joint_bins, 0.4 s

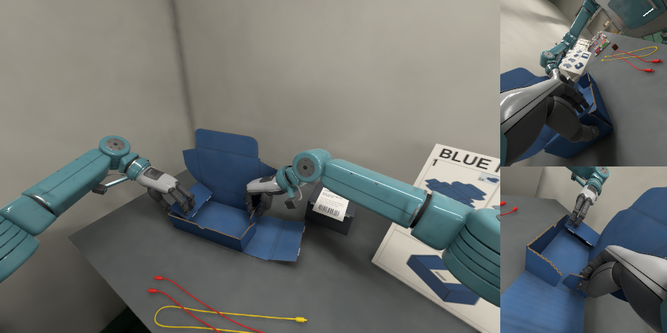R joints 96 12 -82 66 94 -51 -14, 624 50 844, -3 12 -99, 43 90 9, 0, tips 13 44 123, 19 54 125, 5 56 124. L joints 83 41 -54 52 119 -93 -89, 598 261 856, 2 -32 -95, 14 94 -31, 40, tips 15 -18 124, 22 -72 125, 4 -74 125. Torso joints 170. Base. Head 8 31. Camera 217 11 1245, 85 12 -52, 13 -99 0

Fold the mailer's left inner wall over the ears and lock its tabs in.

128 128 128 128 128 128 128 0 128 128 128 128 128 128 128 128 128 131 126 124 129 120 128 128 97 128 128 128 128 128 128 128 128 128 128 128 128 128 128 128
